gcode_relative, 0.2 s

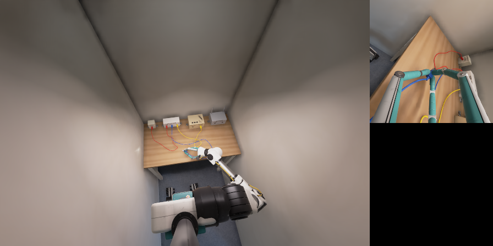R 435 -74 52, 35 75 -56, 90 -11 42, 7, tips 0 -10 199, 6 4 196, -9 9 199. Base. Camera 39 -18 1225, 50 -7 -86, -14 -99 0

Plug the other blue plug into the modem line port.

G91 G1 X0.0 Y-0.4 Z1.1 A0.9 B1.2 C-1.2 S0.0
M100 (thumb) 0.0 1.0 -0.2
